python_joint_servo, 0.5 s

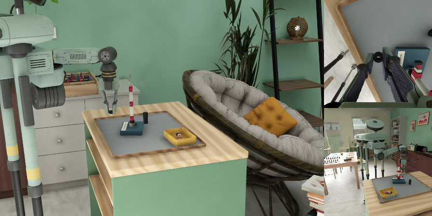R joints -89 101 77 132 73 92 -101, 547 122 91, 0 0 -100, 83 -56 0, 19. Torso joints 617. Base. Camera -270 -1560 615, 52 81 -27, 83 -55 -2
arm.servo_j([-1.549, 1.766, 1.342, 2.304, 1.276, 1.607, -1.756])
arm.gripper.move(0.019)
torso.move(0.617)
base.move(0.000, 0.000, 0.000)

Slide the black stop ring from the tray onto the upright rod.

arm.servo_j([-1.505, 1.924, 1.093, 2.127, 1.012, 1.759, -1.735])
arm.gripper.move(0.015)
